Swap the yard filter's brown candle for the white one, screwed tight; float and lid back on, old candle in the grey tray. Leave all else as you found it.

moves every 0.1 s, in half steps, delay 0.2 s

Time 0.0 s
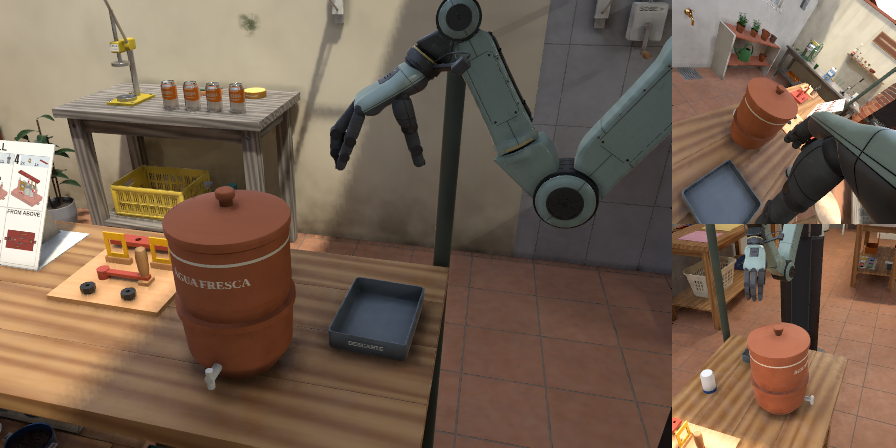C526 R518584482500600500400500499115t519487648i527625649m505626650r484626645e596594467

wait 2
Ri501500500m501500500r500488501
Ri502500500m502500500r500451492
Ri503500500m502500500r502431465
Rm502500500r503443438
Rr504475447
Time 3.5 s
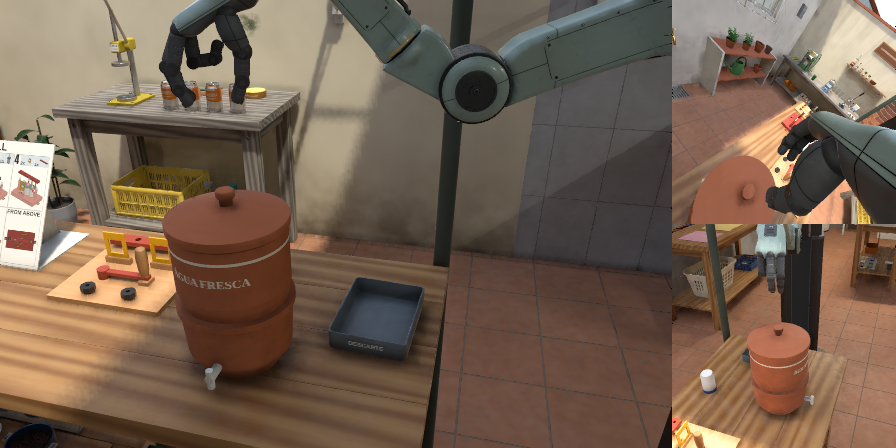C526 R454549457500600500400500499053t520520648i530592650m508593650r487548579e549547456

R500548500e502544498
R500544500e502544500
R500540500e500542500
R500542500e500542500
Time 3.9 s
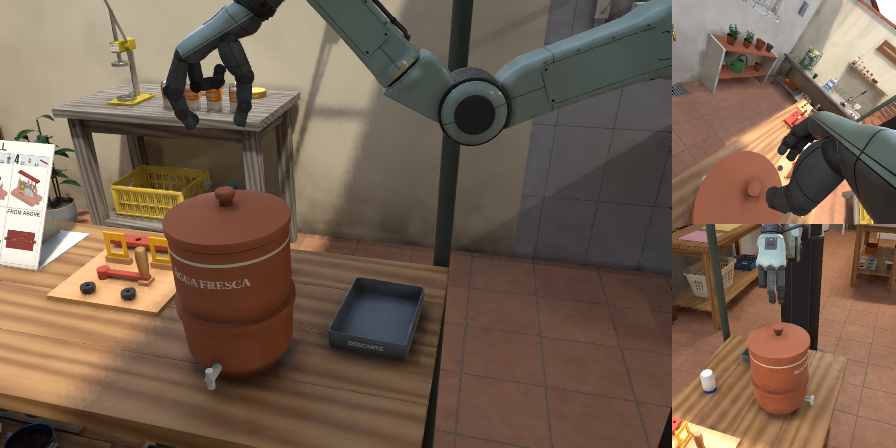C526 R454559457500600500400500499053t520520648i530592650m508593650r487548579e550556456

R500542500e500542500
R500540500e500542500
R500540500e500542500
R502542500e500542500
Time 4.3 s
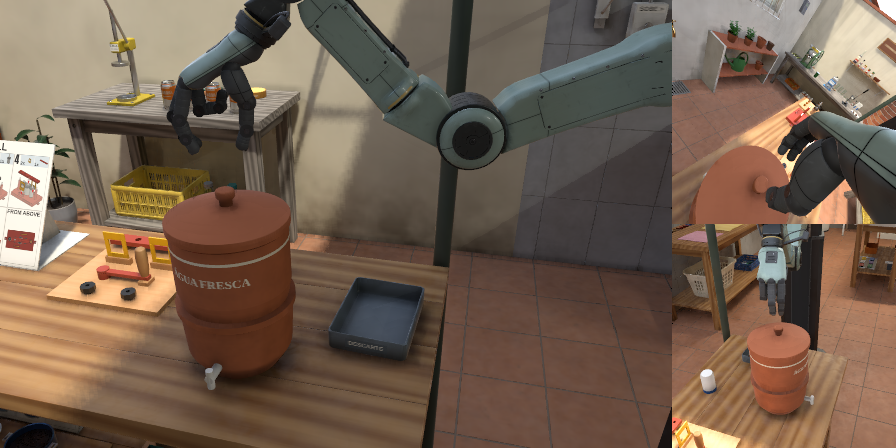C526 R454568457500600500400500499053t520520648i530592650m508593650r487548579e550566456

R502540500e500540500
R500530500e498534500
R500516500e496520500
hold
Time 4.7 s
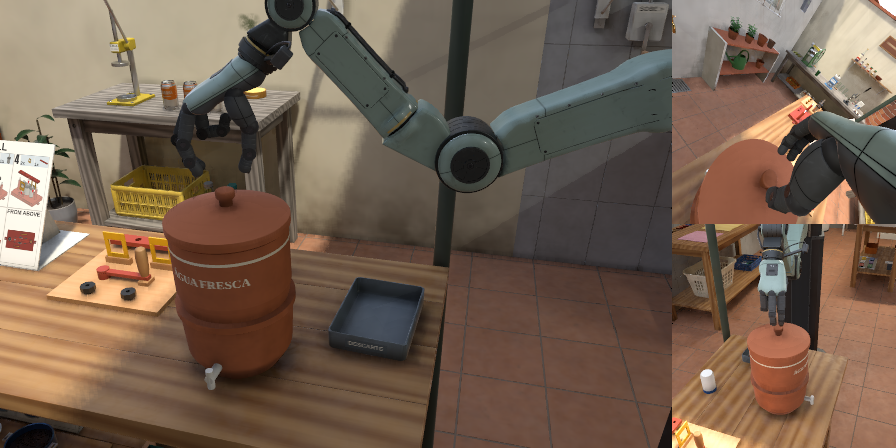C526 R454577457500600500400500499053t520520648i530592650m508593650r487548579e549574456

hold
hold
R500502500
hold
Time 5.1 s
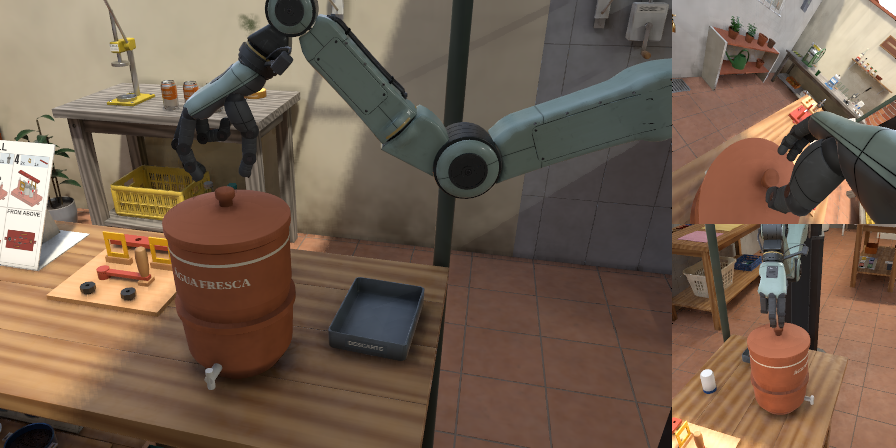C526 R454577457500600500400500499053t520520648i530592650m508593650r487548579e549575456

R500514500t500504500i500496500m500497500
R502536502t500505500i500495500m500495500
R502548502t500508500i500493500m500492500
R502542502t500509500i500491500m500491500
R500528500t500510500i500490500m500490500
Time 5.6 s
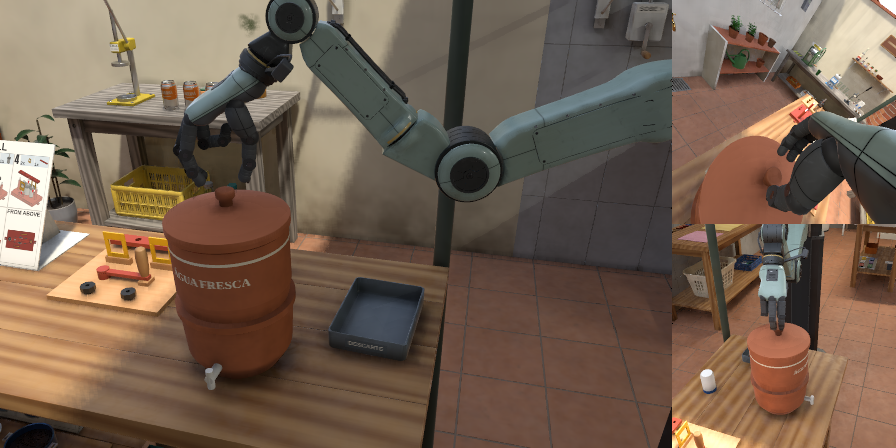C526 R454582457500600500400500499045t520524648i530588650m508589650r487548579e551579456

R500512500t500510500i500489500m500489500
Rt500509500i500494500m500495500
Rt500499500i500498500m500499500
Rt501513496i499492497m500493496r500500499
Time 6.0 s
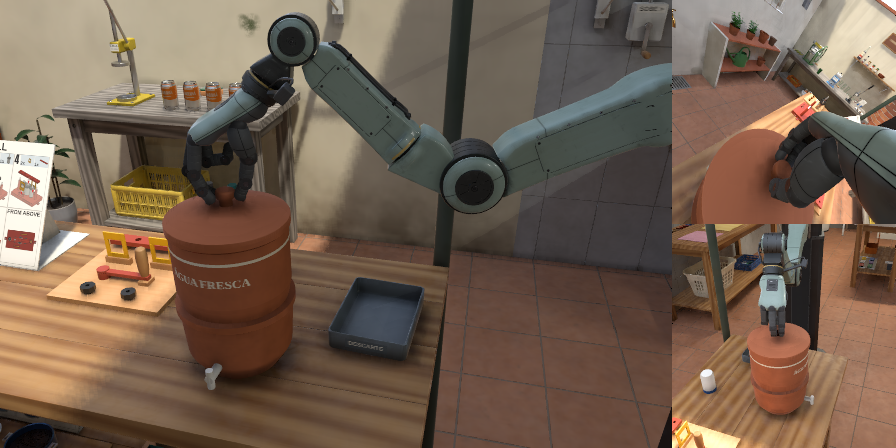C526 R454587457500600500400500499025t520533649i531577651m508578651r487548579e552582456

Rt503527490i498485494m499486493r500500496
Rt504537485i497481493m499482492
Rr500500496
Rt504537485i497480493m500482492r500500497
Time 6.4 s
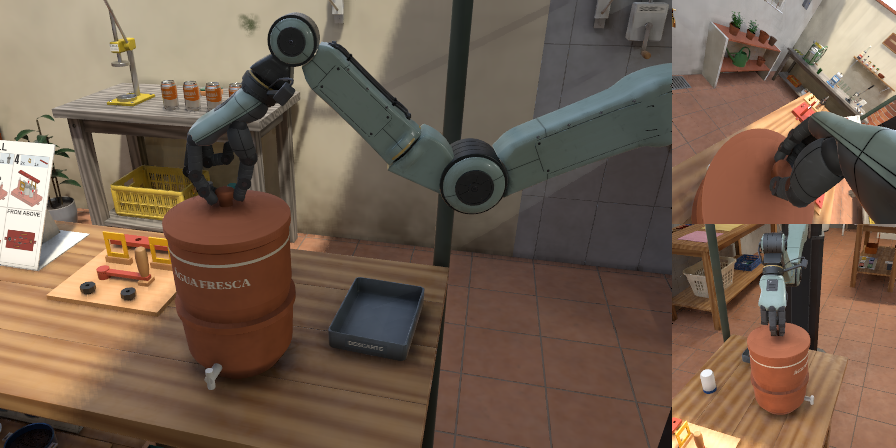C526 R454587457500600500400500499021t520535648i531575650m508576649r487548576e552582456

R500486498r500500497
R498464496t504536485r500501497
R498446476
R502444444502502500500m498481492r500501497
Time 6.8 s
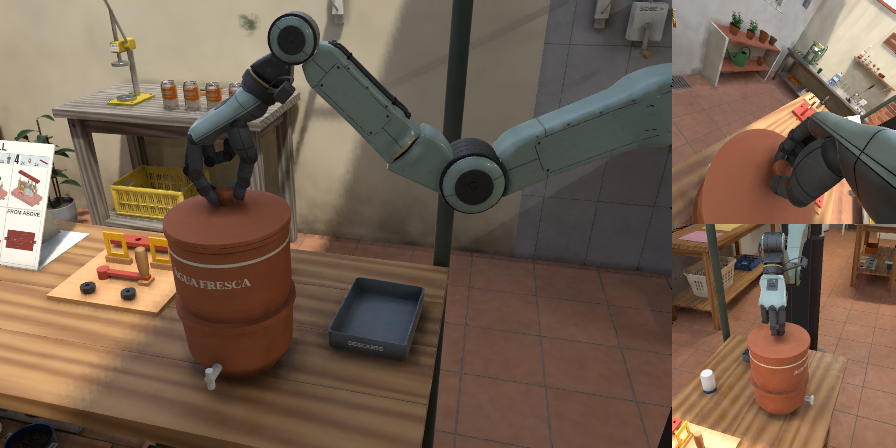C526 R454585457500600500400500499021t520535648i531575650m509577649r487549572e551580456

R502460414
R500480396500502502500r500501497
R502496392
R508502394500502500500
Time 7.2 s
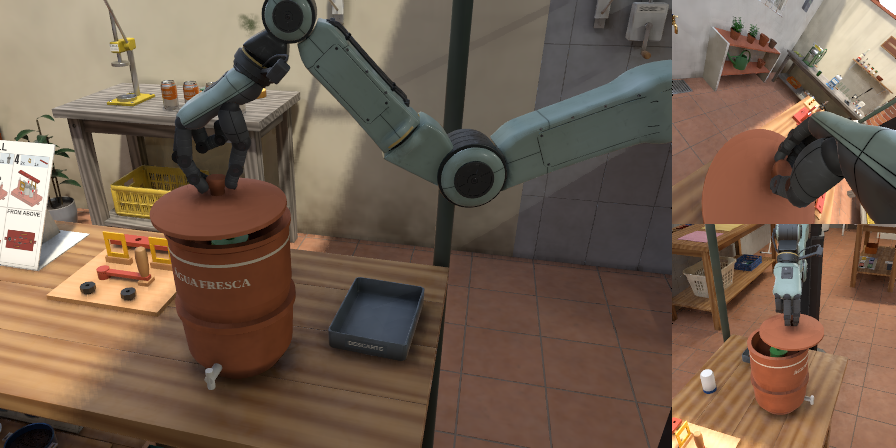C526 R454577440500600500400500500021t520535648i530575650m507576650r487550569e549576446

R523506401500502502500r499501499
R545508409500502506500
R561508434497502510500
R573506467497502512500
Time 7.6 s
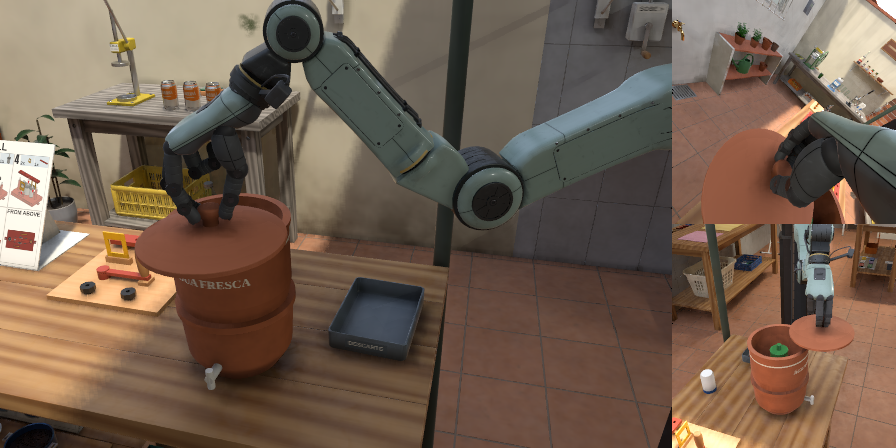C526 R459579418498600500400498502021t520535648i530575650m507576650r486551567e553581432

R579506492497502512500
R586506506497502512500
R593508519497500512500
R598516525497500508500
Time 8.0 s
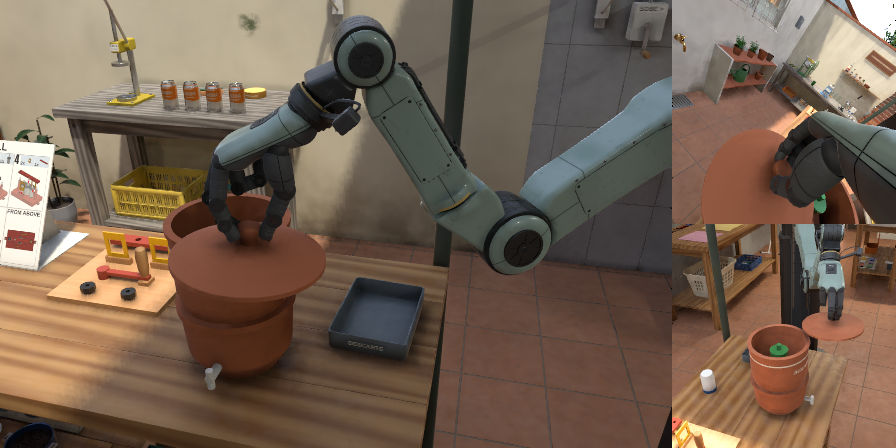C526 R475582414487599498401487504021t520535648i530575650m507576650r486551567e563597430

R598528529500502502500
R586548528500502498500
R571570521500502496500
R545588515500502494500
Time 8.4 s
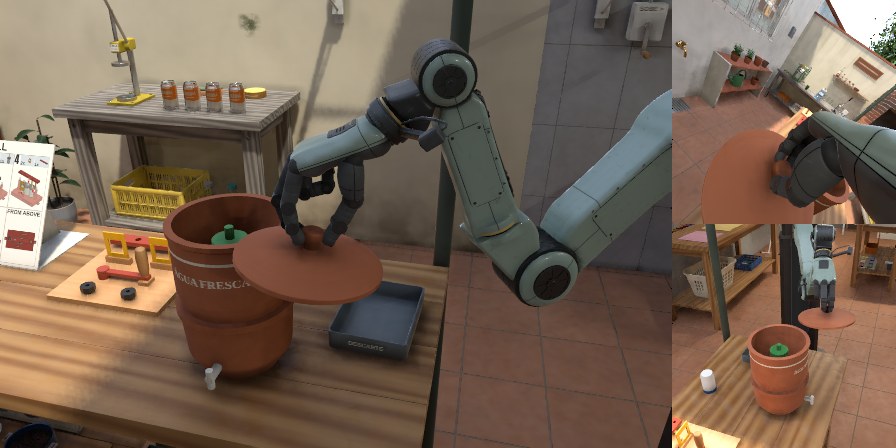C526 R496589419482598497402482505021t520535648i530575650m507576650r486551567e577612433

R520600507503502490500
R504606504503502484500
R498606502503502482500
R498604502503502484500
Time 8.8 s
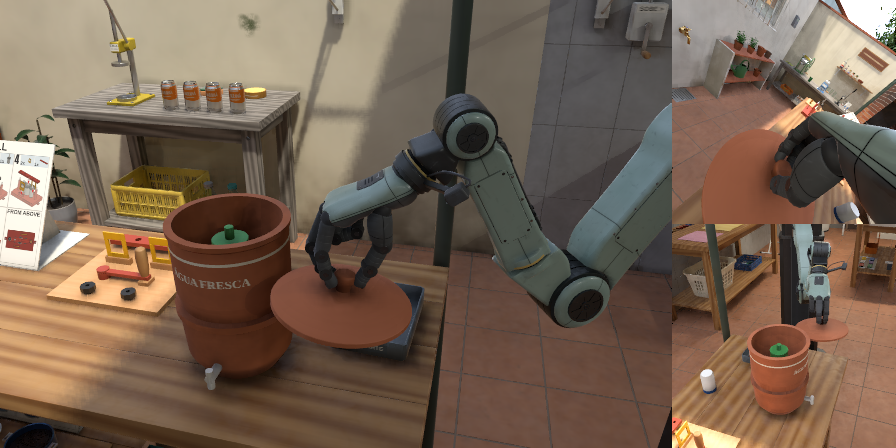C526 R502611421490599498401490506021t520535648i530575650m507576650r486551567e592623436

R500602500503502486500
R500602500501502492500
R500602500500502498500
R502592502500504500500
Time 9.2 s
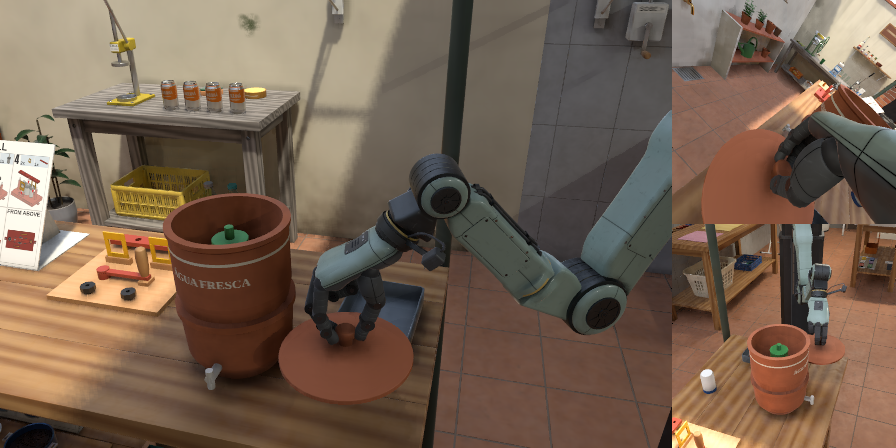C526 R502635421500600500400500507021t520535648i530575650m507576650r486551567e600628438

R502576502
R500554500t503535486
R500532500t502533487i498481493m500482492
R500516500t501517495i499491497m500491497
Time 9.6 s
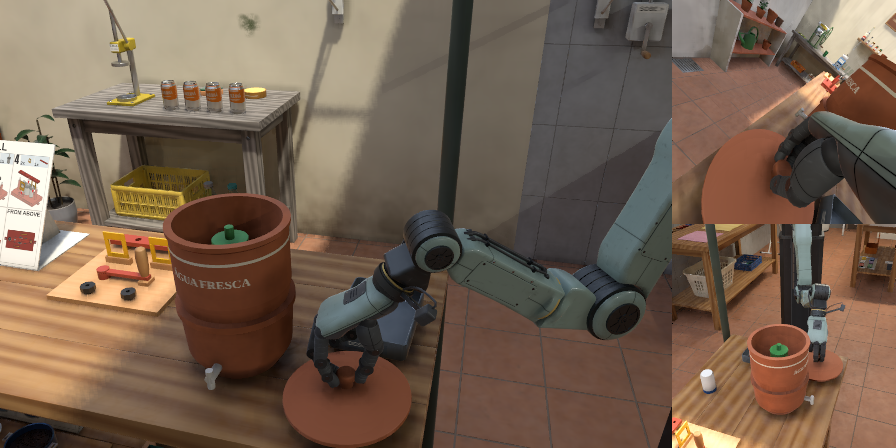C526 R502653421501600500400501509021t520535648i530575650m507576650r486551567e608631440

R502506500t501500500i499500500m499500500
R502504500t501500500i499501500m499501500
Rt500500499i500501500
Ri500501500m500501500
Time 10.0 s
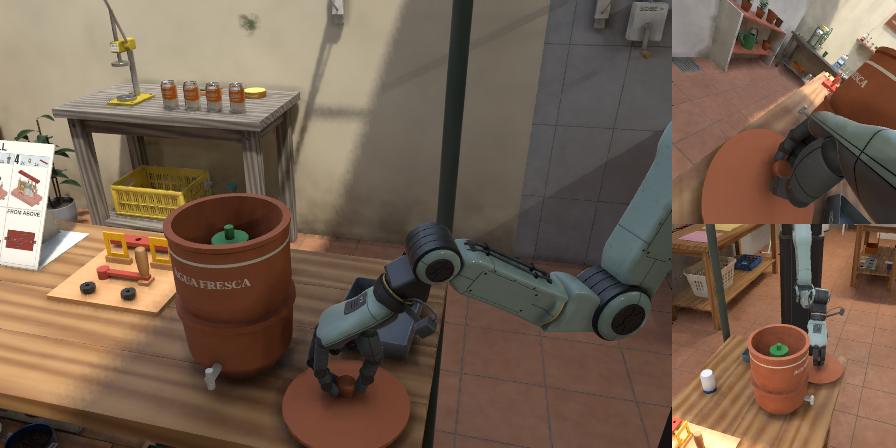C526 R502655421500600500400500509024t520533649i530577650m507578650r486551567e610632440

Rt500499500i500502500m500501500
Rt500496500i499506500m501505500r500499501
Rt500492500i500510499m501509499r500498506
Rm501509500r500499507
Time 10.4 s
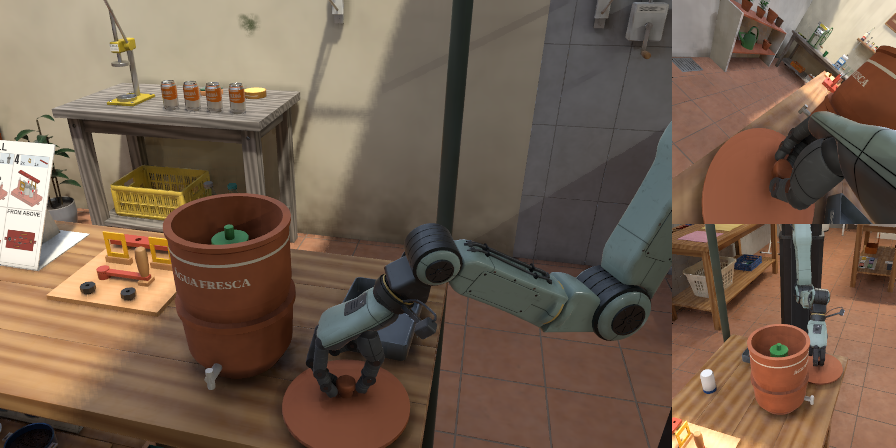C526 R502656421500600500400500509029t520531648i530580650m507580650r486551567e610632440

R500500500t500496501i500504500m501504500r501500508
Rr501499506
R500486500t500497500i500503500m500503500r500499505
R500462500t500494500i500506500m500507500
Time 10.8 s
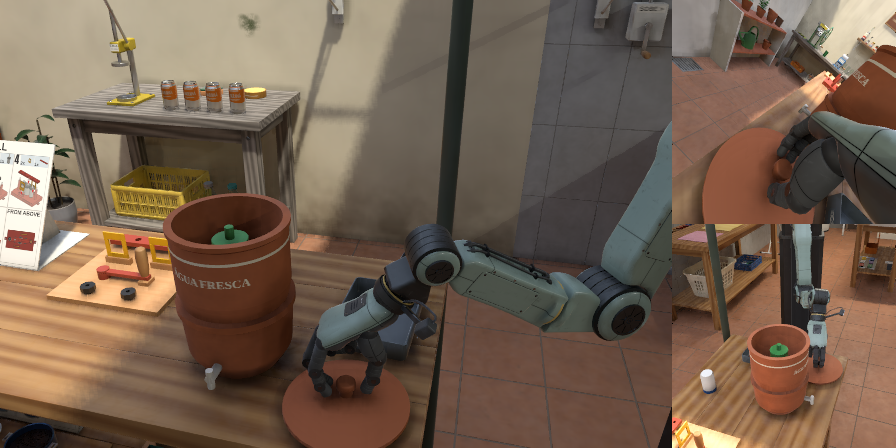C526 R502656421500600500400500509044t520525649i530588650m508588650r487549577e610632440

R500436500t500491500i500509500m500509500
R498416502t500489500i500510500m500510500
R496402502t500490500i500510500m500509500
R494398504t500493500
